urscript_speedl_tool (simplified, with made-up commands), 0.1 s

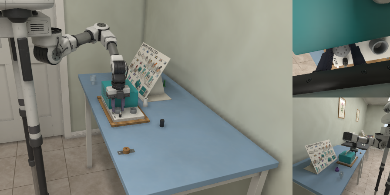R -105 601 1175, 0 100 1, 93 -1 36, 37. Base. Camera 1490, 3 41 91, 100 -7 0

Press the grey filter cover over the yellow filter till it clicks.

speedl(in_tool([0.000, 0.000, 0.021, 0.00, 0.00, 0.00]), a=5)
rq_move(253)
set_base([0.000, 0.000, 0.00])
